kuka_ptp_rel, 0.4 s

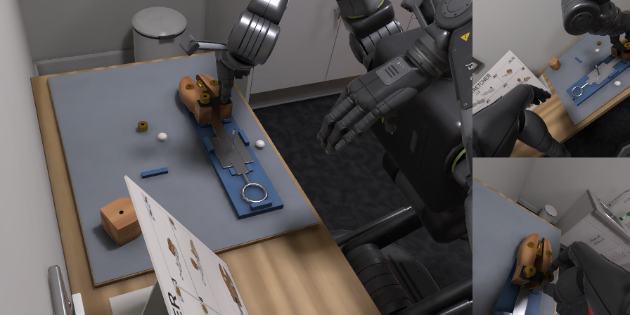R joints 162 10 -138 105 129 -94 153, 439 -174 91, 0 -2 -100, -13 -99 2, 7, tips 16 32 124, 15 62 126, 7 45 63, -10 43 56, -22 42 51. L joints 138 35 -59 130 109 -114 99, 310 106 208, 0 0 -100, -100 0 0, 96, tips 15 12 123, 21 -106 124, 4 -106 125, -13 -107 122, -28 -104 102. Torso joints 142. Camera 715 605 718, -27 -66 -70, -95 30 9

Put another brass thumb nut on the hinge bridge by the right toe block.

R: PTP_REL {A1 -0.97, A2 3.25, A3 3.81, A4 1.94, A5 -4.05, A6 -1.47, A7 -1.37}
R: GRIP(7.4)
R: SET_thumb({thumb_x -0.6, thumb_y -11.3, thumb_z 2.7})
R: SET_index({index_x -1.8, index_y 13.6, index_z 3.9})
L: PTP_REL {A1 0.15, A2 -0.08, A3 0.05, A4 -0.14, A5 0.08, A6 -0.08, A7 -0.02}
